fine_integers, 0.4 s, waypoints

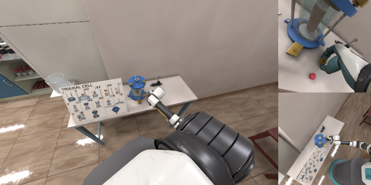R 410 -433 16, 0 0 -100, 90 -45 0, 20, tips 15 28 124, 24 63 125, 6 63 125, -10 41 57, -22 41 51. Base. Head -35 50. Camera 56 -50 714, 52 -37 -77, -58 -81 0
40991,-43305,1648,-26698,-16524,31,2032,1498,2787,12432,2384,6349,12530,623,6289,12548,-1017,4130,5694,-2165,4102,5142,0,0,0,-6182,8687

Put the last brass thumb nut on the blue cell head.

40989,-43301,7214,-26697,-16523,38,569,1579,4064,12116,2274,5768,12359,598,5695,12323,-1055,4160,5669,-2165,4202,5042,2,4,1,-6186,8687
